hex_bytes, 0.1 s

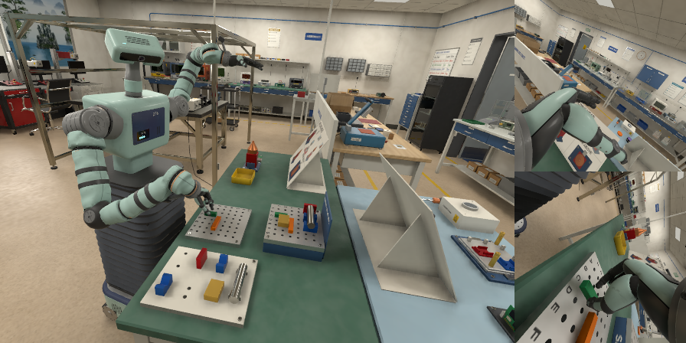R -141 511 767, 44 89 -7, 19 -2 98, 11, tips 12 24 105, 13 57 105, 5 38 52. L -16 15 1155, 70 28 -65, -68 0 -73, 81, tips 13 10 103, 18 -89 104, 3 -89 105. Base. Camera 548, 3 41 91, 100 -7 0

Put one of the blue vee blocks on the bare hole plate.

7B37F177E83B800873AC68067F18068008008008007FE812800800800800800800000800800800800800800800800800800800800
